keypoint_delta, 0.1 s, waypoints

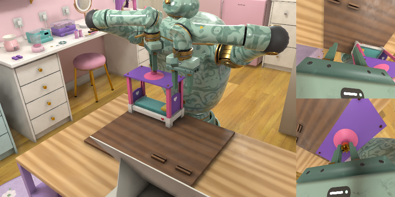R 0 479 1134, 0 100 0, -28 0 96, 23. L 102 479 919, 0 100 0, -80 0 61, 50. Base. Camera 1501, -2 49 87, 100 5 0

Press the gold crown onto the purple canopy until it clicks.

R499506502495499520508500475 L500500500501499501501500501 B500500500
